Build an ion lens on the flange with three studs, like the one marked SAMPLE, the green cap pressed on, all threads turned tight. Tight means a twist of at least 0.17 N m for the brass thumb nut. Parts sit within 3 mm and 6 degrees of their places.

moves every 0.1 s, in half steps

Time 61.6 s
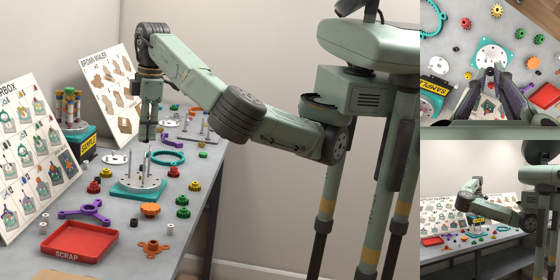C518 R470613589501600500533500405016e520576519

R494514493
hold
hold
hold
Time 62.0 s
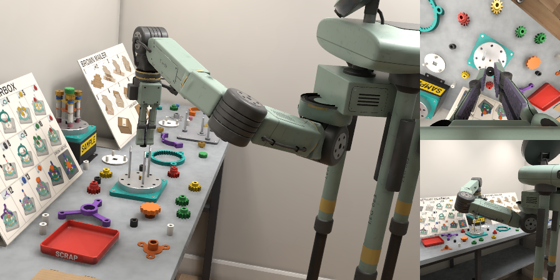C518 R469615589500600500534500406016e521576518

R498508500
R496518499
R496534499
R498546500
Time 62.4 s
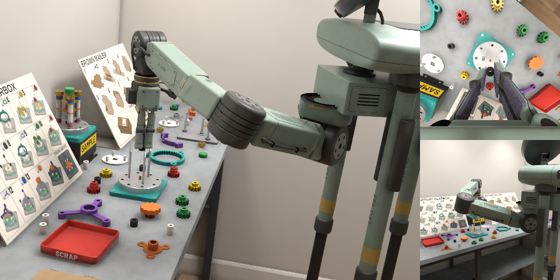C518 R468618588500600500534500406016e520578518

R500560500
R500566500
R502554500
R500534500
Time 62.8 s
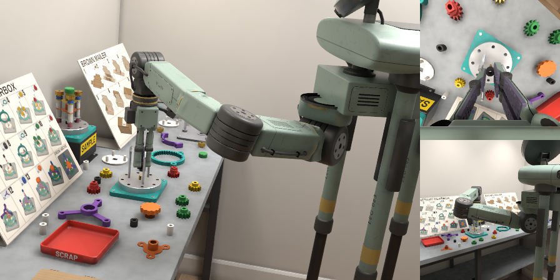C518 R468631589500600500534500406016e520584516

R500516500
R500506500
hold
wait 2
R500502500
